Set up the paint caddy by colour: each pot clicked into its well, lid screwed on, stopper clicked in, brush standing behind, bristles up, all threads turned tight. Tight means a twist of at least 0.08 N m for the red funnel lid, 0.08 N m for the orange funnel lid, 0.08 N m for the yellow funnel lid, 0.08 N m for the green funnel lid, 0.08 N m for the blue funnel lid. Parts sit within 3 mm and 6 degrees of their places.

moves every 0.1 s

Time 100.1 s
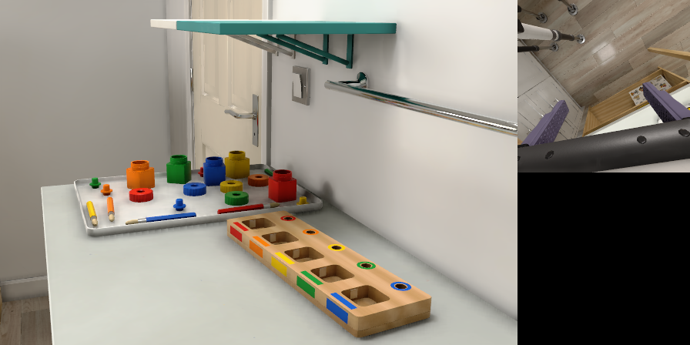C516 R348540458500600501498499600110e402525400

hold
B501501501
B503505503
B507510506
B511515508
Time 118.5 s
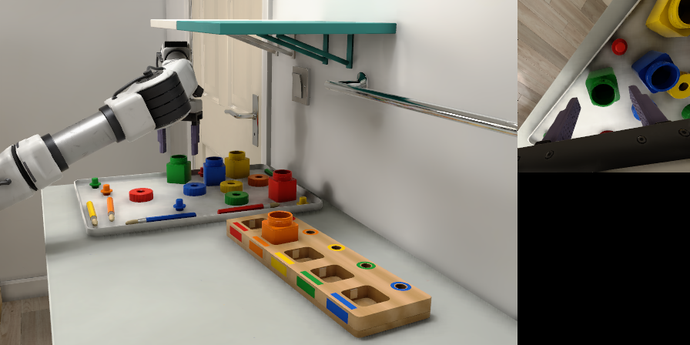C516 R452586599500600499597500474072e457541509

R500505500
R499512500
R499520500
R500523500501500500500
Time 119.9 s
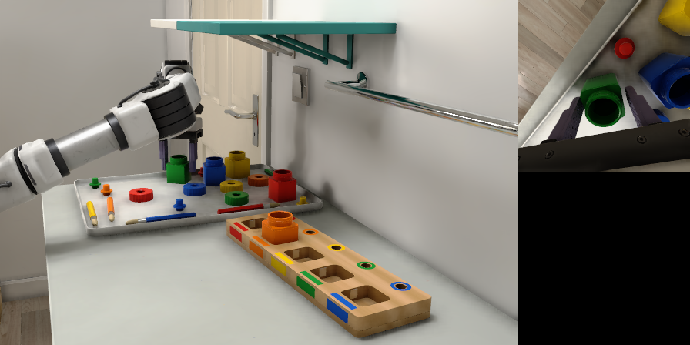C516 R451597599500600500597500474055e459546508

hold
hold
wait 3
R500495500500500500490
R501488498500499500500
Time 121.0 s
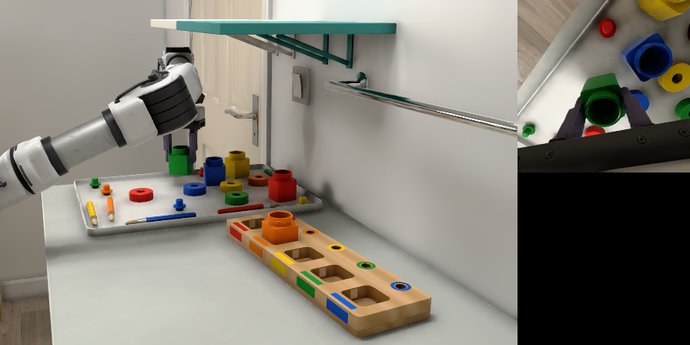C516 R455588586500600501598500480049e461542499

R515494441499493500500
R514496439499493501500
R512497438499492501500
R512498438499492501500
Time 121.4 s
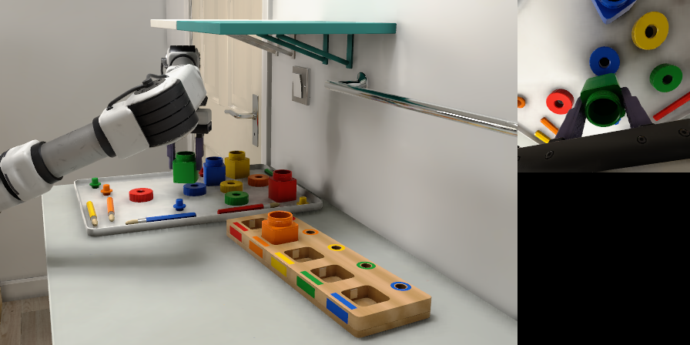C516 R461586561500600501600500491049e464541474

R512498438499493501500
R513499439499493501500
R513499439500492500500
R513500439500492500500e487517444
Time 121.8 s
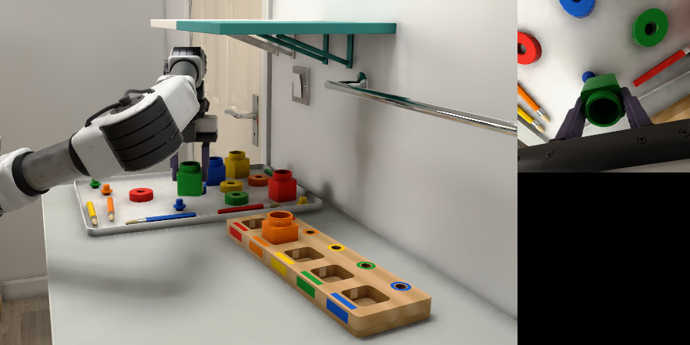C516 R467586535501600501600499502049e461544449

R514500439500492501500
R516500439499492501500e476508449
R518500440499493500500e470499452
R520500441500493500500e471504457
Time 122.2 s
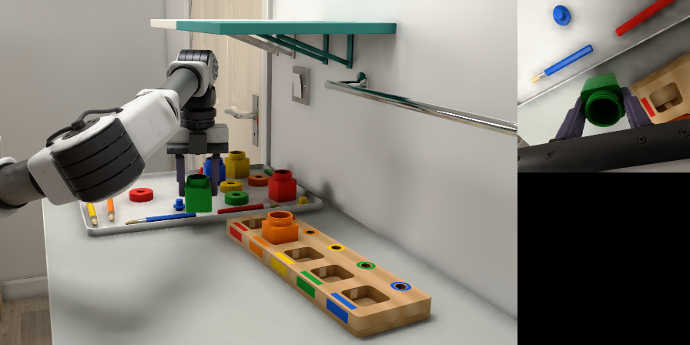C516 R474586510500600501599500513049e451549427

R523501443500492500500e469500462
R526501443500492500500e470499468
R529499445500493500500e475503474
R532499447500493500500e478497481
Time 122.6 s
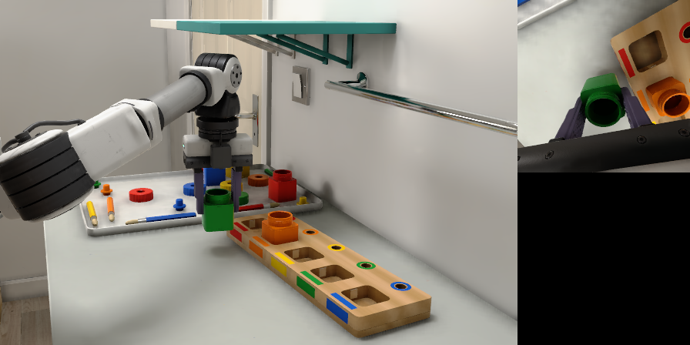C516 R486586486500600501597500524049e440550413

R537500451499493500500e484495488
R540498453499492499500e493500494
R544498456500492499500
R546498458500492499500
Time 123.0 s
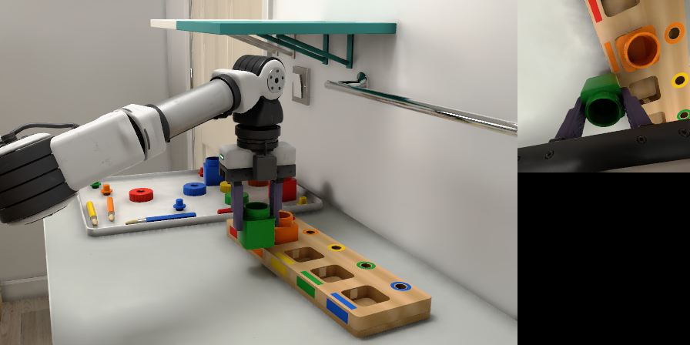C516 R503585466499600501594500534049e436550410

R549498462500492499500
R551497466499493499500
R549499473499494499500
R542502479499494499500
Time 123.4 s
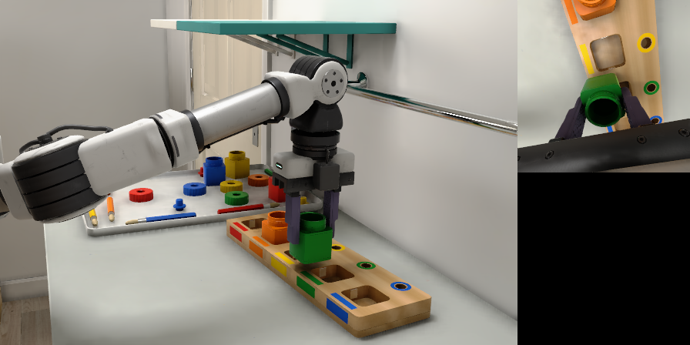C516 R523585453499600501590500543049e443552416

R529504487
R516505494500498499500
R506504499
hold
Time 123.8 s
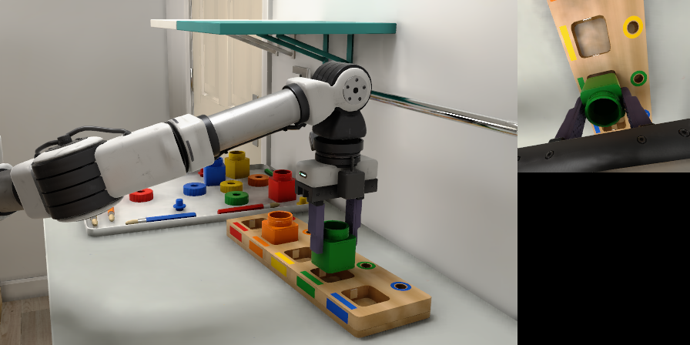C516 R529587450500600501589500546049e447553420

hold
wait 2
R500502500
R500505500499500500500
R500509500
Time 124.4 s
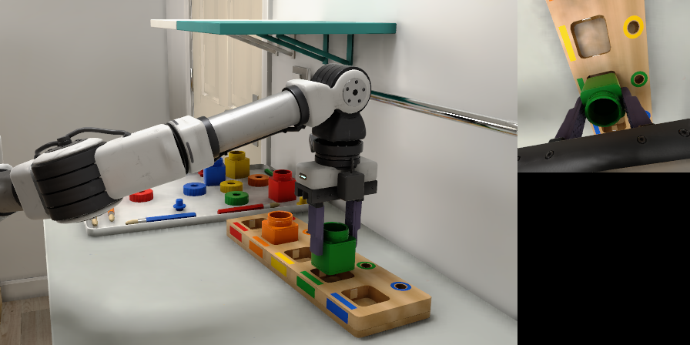C516 R529588450500600500589500546049e447553419

R500512501
R500513500
R500513500
R500514501
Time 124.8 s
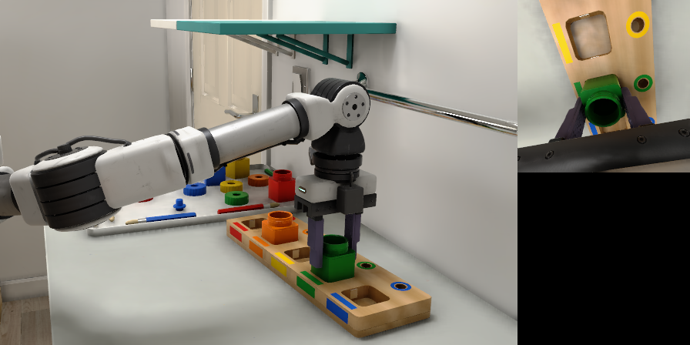C516 R529593450500600500589500546049e447556418

R500514501
R500513500
R500517500
R500520500
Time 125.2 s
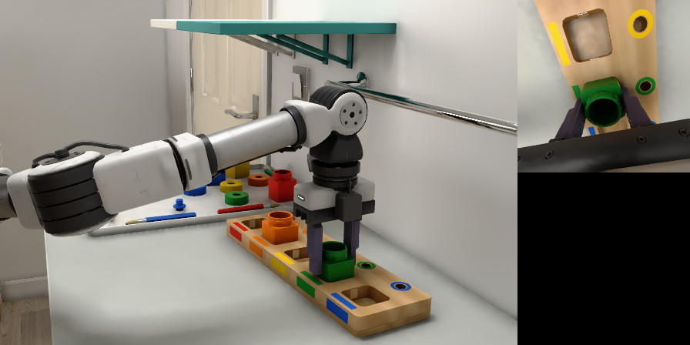C516 R529595450501600500589499546049e447557417

R500521501
R500522501
hold
hold
R500511501
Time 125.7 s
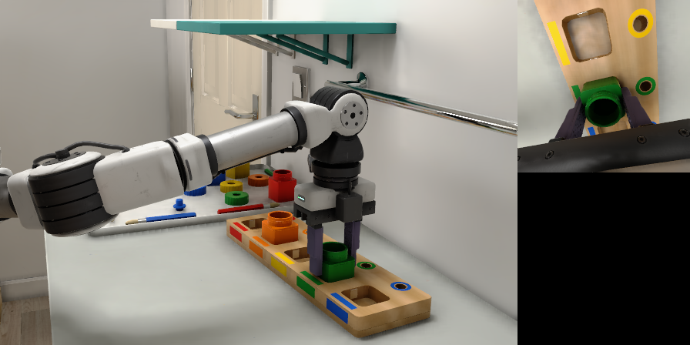C516 R529595450501600500589499546049e447557418

R500502501
R500498501
R500497501
hold
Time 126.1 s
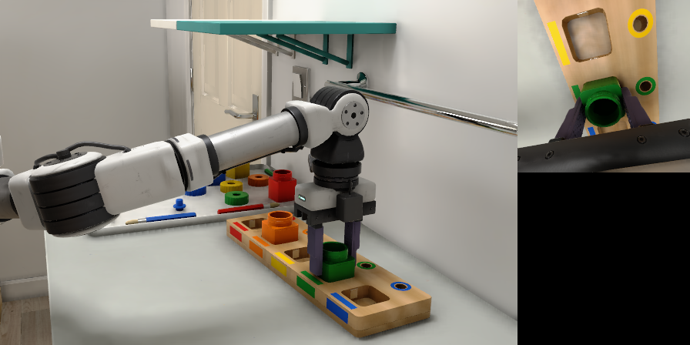C516 R529595450500600500589500546049e447557418

hold
hold
R499498501
R499500501501500500515
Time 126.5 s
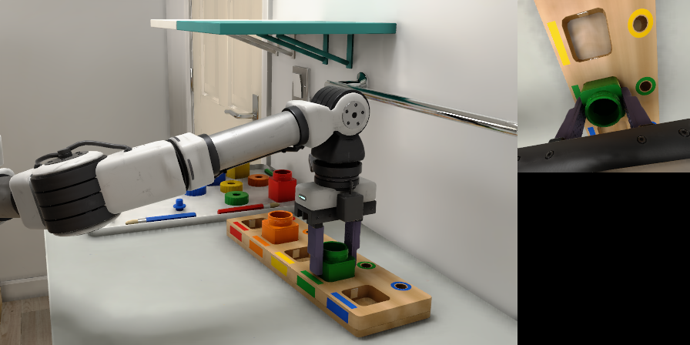C516 R529595450500600500589500546049e447557418

hold
hold
R500500500500500501500
hold
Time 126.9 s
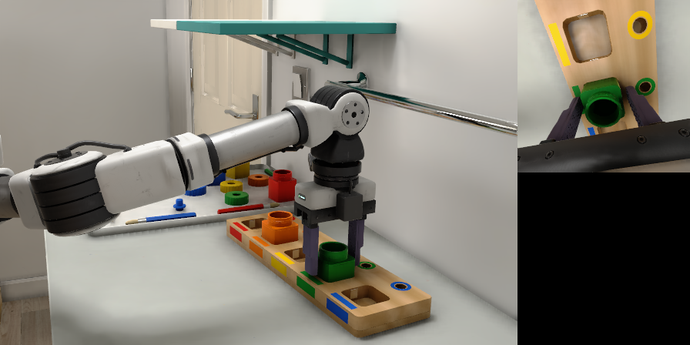C516 R529595450500600500589500546064e447557418

hold
hold
R499496502
R497491506
R492487517
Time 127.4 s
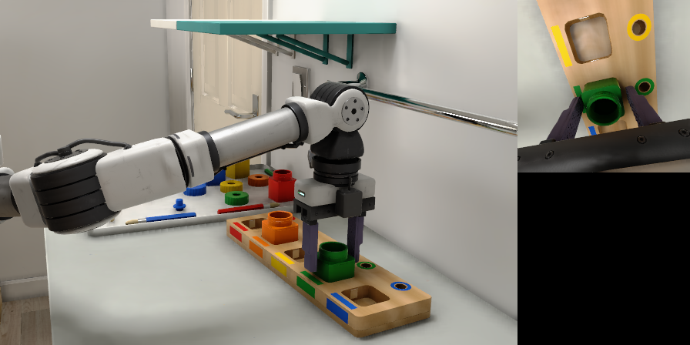C516 R528593451500600500589500546064e447556418

R487487531500500500503
R480491544
R475495553501501501504
R471497556503503501500
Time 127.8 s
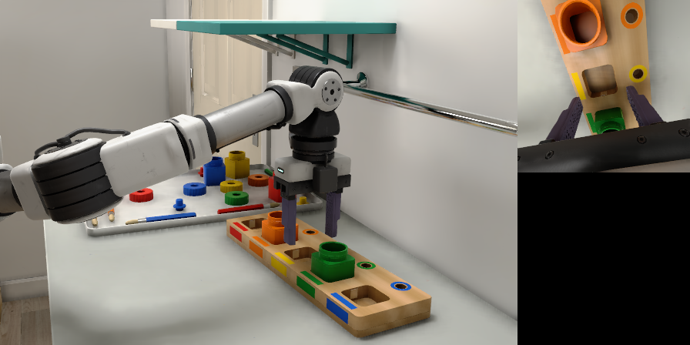C516 R520589468500600500589500546068e447553420

R469497556504503501500
R468497555504503501500
R468497556504504502500
R468497556504504502500
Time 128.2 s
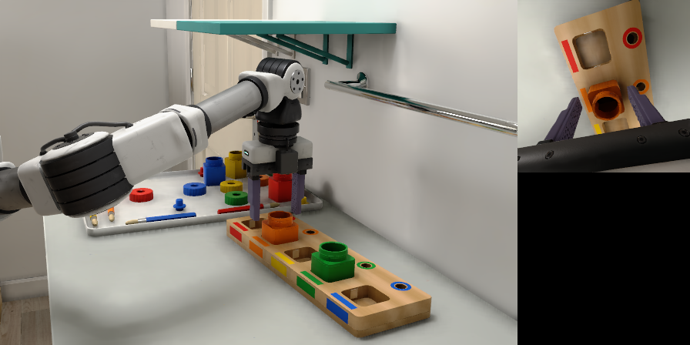C516 R507587492499600505591499541068e450552423

R468497556504504502504
R468497555504505502500
R469497555505505502500
R470497556505504501500
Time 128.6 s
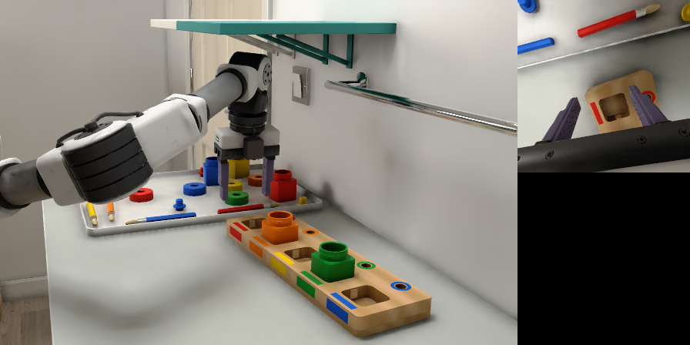C516 R493586515497599511594499535072e454550431

R471497557504504501500
R473498558504504502500
R475498558505504502500
R478497559505504502500
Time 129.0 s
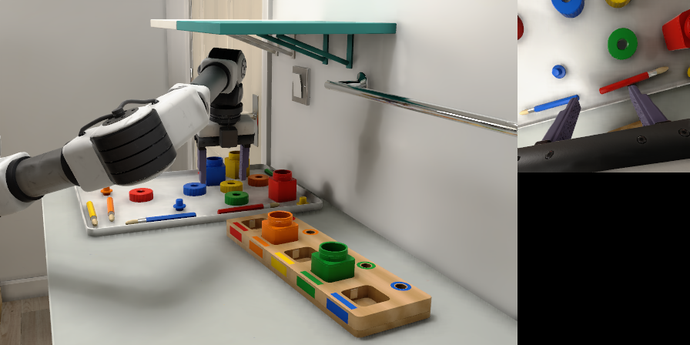C516 R482585540496598518596499529072e460547444

R481496560504504502500
R485497562504504501500
R488497562504504501500
R491497562503503501500
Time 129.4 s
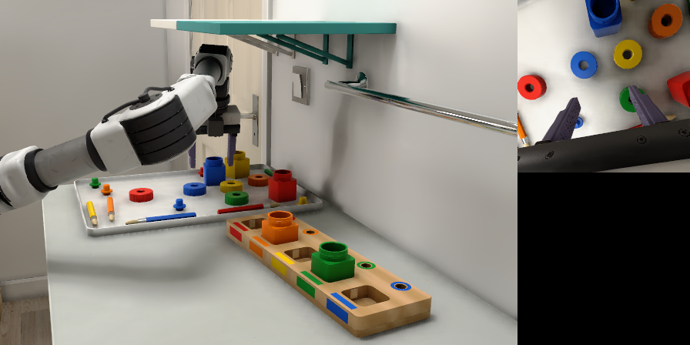C516 R474584566495597523597500523072e465545464

R495497562503502501500
R499499558502501500500
R503501550
R503502534
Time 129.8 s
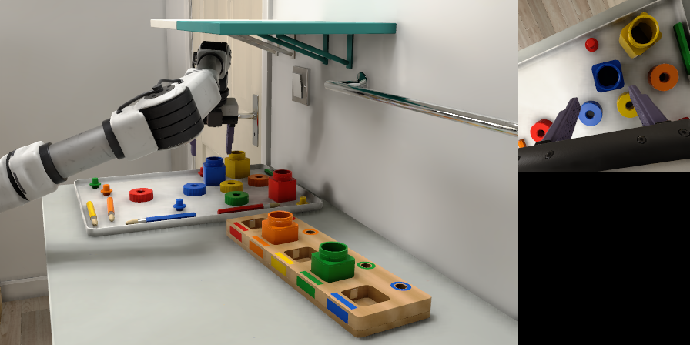C516 R473583590494597525598501522072e465545487

R502504519
R502503507
hold
hold
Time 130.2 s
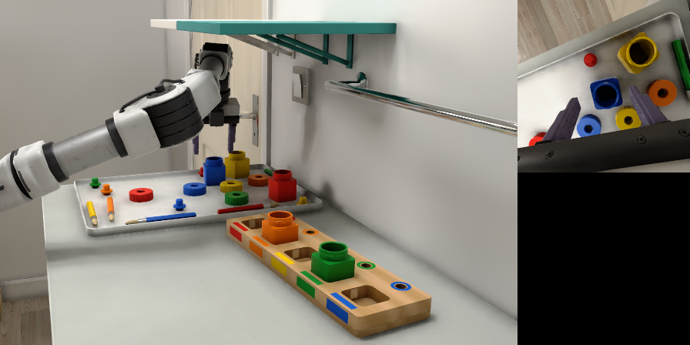C516 R473584595494597525598501522072e464546492

hold
R501504500
R502508500500500499500
R502514500
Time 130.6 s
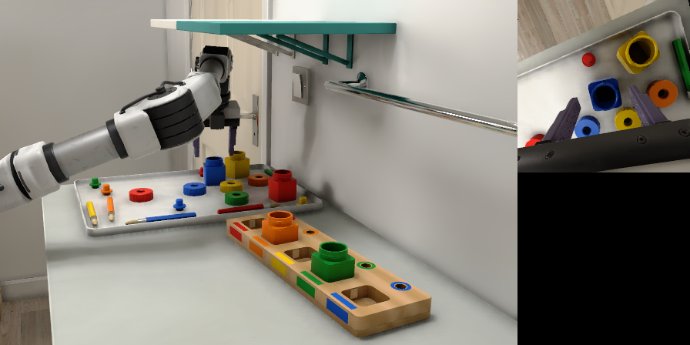C516 R473586595495597525598500522072e465546492

R501518500
R500520500
R500519500
R501515499
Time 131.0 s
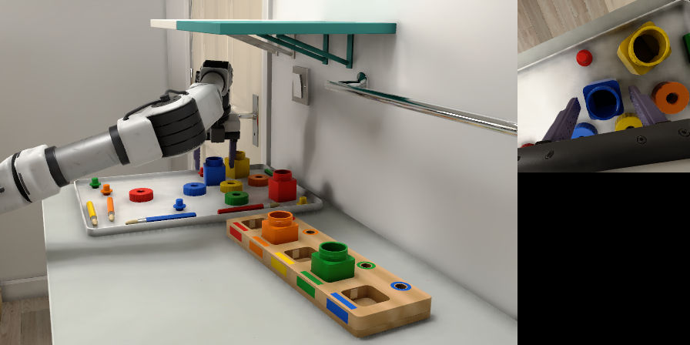C516 R474595595495597525598500522072e466550491

R500509499
R500504500
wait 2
R500500500500500500470
hold
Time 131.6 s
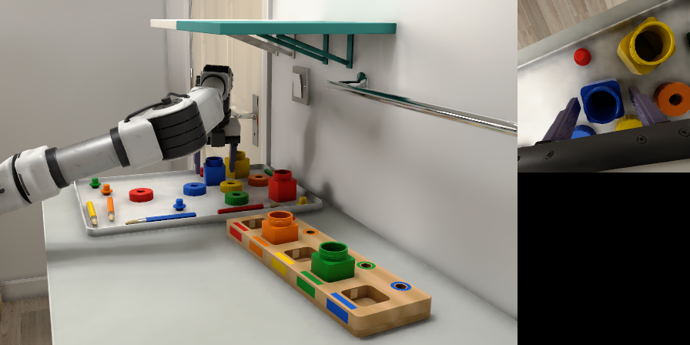C516 R474596595495597525598500522072e466551491

hold
hold
hold
hold
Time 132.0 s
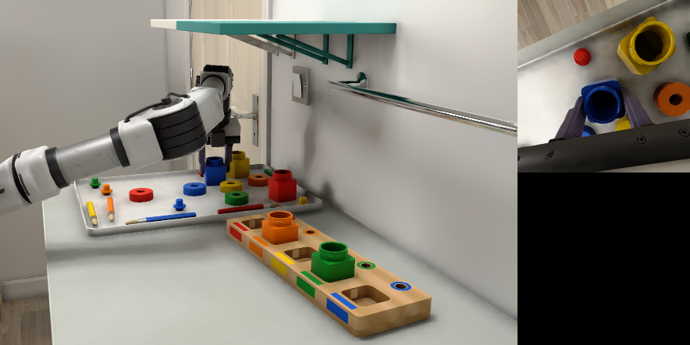C516 R474596595495597525598500522049e466551491

hold
hold
R500500500500500500491
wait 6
R500494500
R500487499500501500500
R499479491499504501500
R498476481498508502500
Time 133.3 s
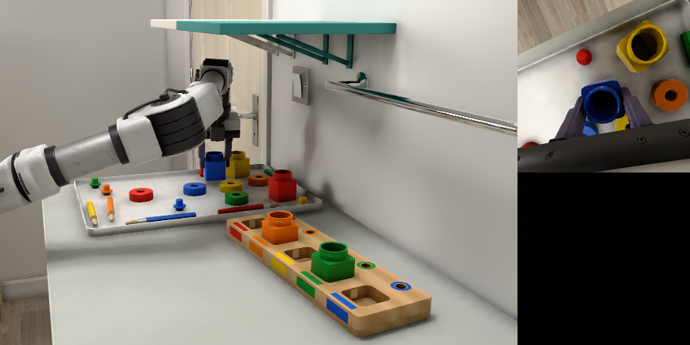C516 R474591594495597525598500519049e466548490

R496480464496516503500e499489471
R495487449495523504500e501495458
R496493439494527505500e498494449
R496496435494528505500e498501448
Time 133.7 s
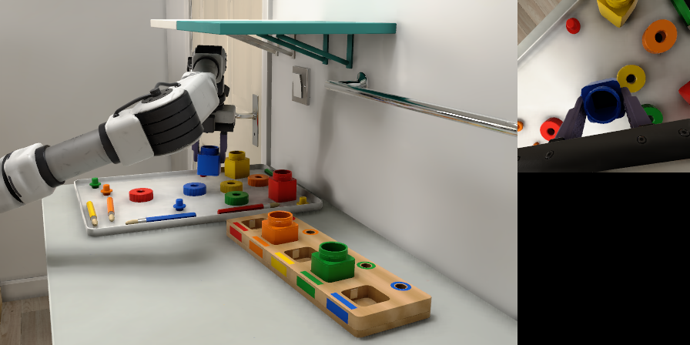C516 R472585574497598521599505489049e465545474

R496498434493529504500e495503447
R497500434493529504500
R499501434494530503500
R500500434494530502500
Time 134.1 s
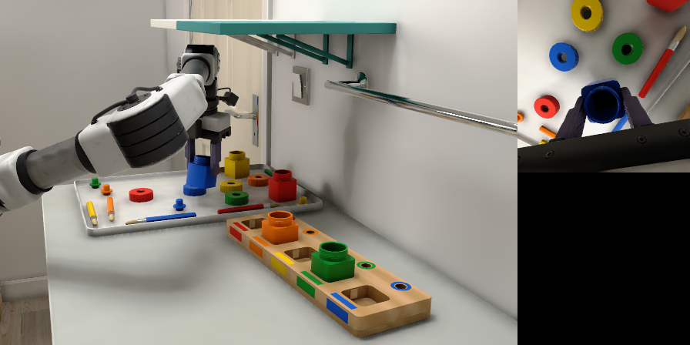C516 R472584547500599513586507449049e461544451

R502501433494530502500
R504501434494529502500e476502451
R507502434495530501500e477511454
R509502435495530500500e472507456
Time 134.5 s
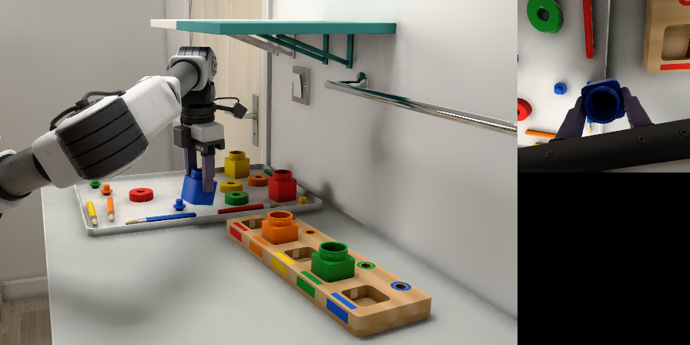C516 R474585519502600506556504417049e451543429

R512501435495530500500
R515500437495530499500
R520499438495530498500
R524497439496529497500
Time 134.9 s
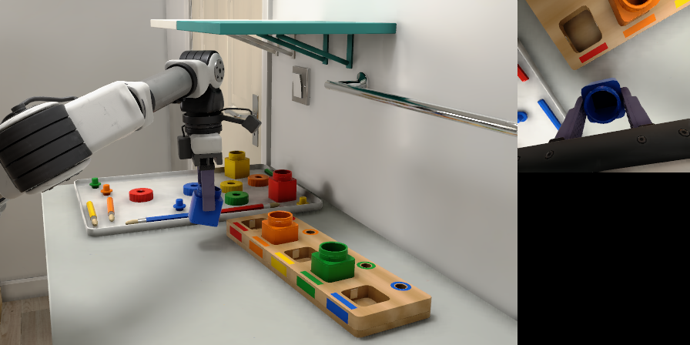C516 R480585492505600498515497401049e437542414

R527496440496529497500
R530495442496529497500
R535492446496529496500
R539489450496529494500e499502498
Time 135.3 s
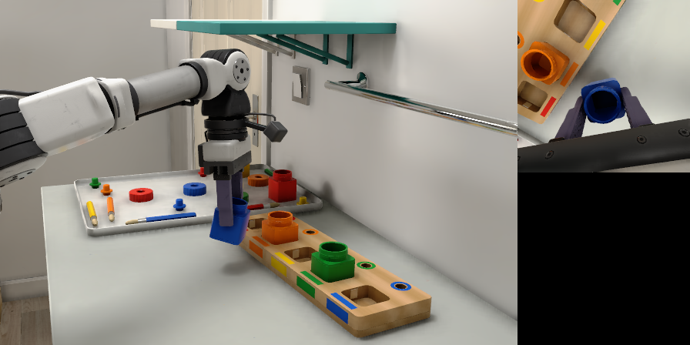C516 R493582468506599491472493404049e427539409

R543487453496529494500e509509501
R546486455497529494500e512503507
R548484458497528493500e514494513
R549482461497525493500
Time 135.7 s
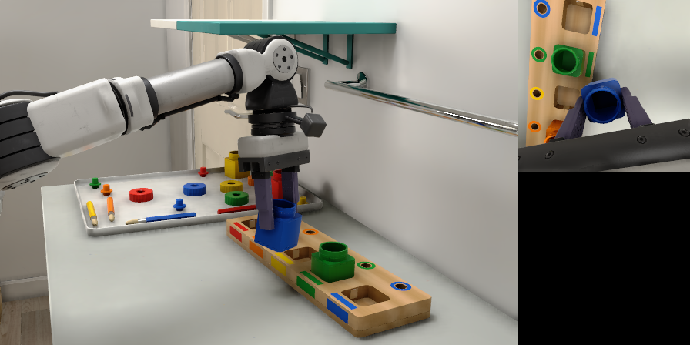C516 R512577448509598484434493425049e432540411

R551480465497522493500
R552480469497520494500
R546486475498517494500
R537497482498513495500
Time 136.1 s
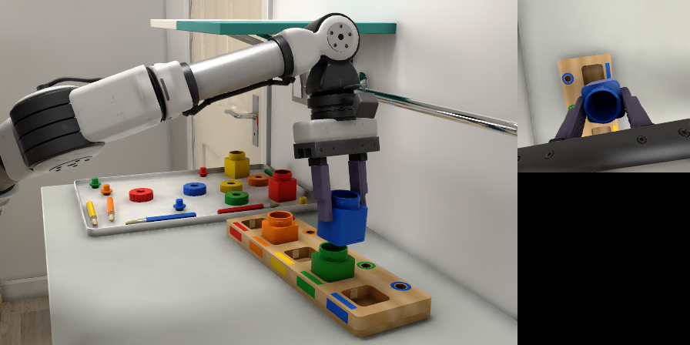C516 R532570435510597478415497448049e443538423

R523513489499507496500
R512526496499503498500
R504533500
R501532501
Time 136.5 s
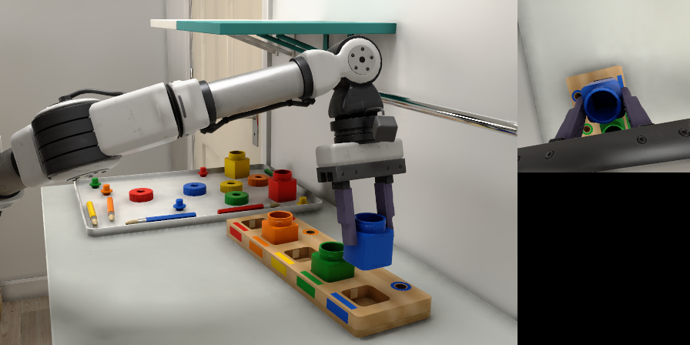C516 R538579432511596476411499455049e446543424

R500525501
R500516501
R500508501
hold
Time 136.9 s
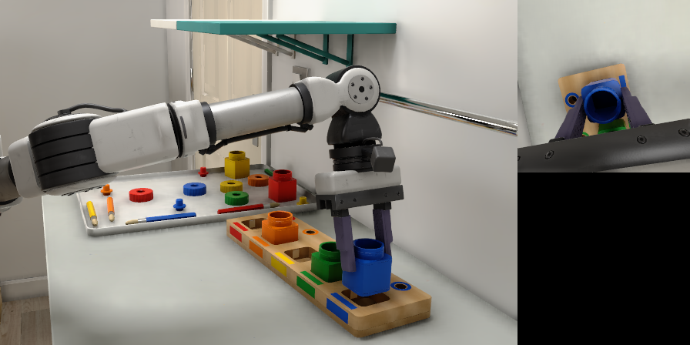C516 R538586432511596476411499454049e446546421

hold
hold
R500502501
R501504501501500500500
R501508501
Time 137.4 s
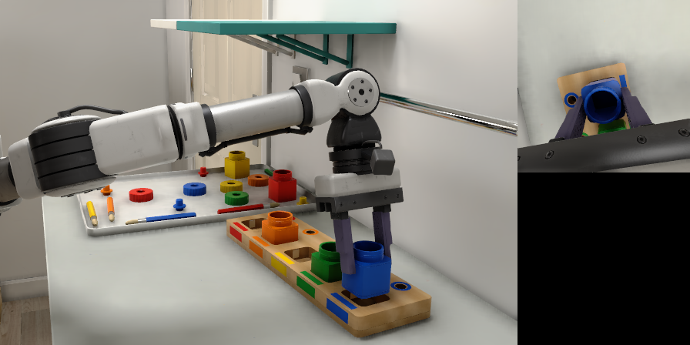C516 R538587432511597477411500454049e446546421

R500511500
R500513500
R500514500
R500514500
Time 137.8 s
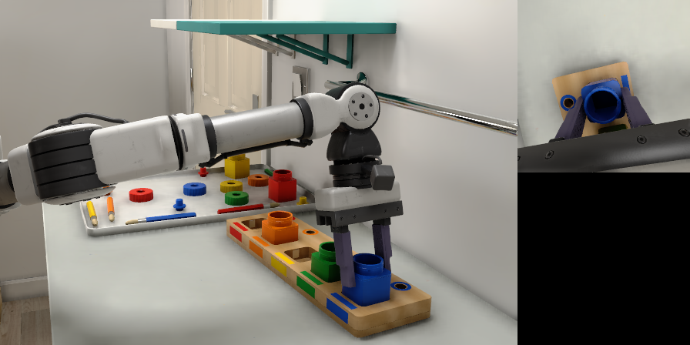C516 R538592432512597477411500454049e446549420

R500514499
R500513499
R501516498
R501519498
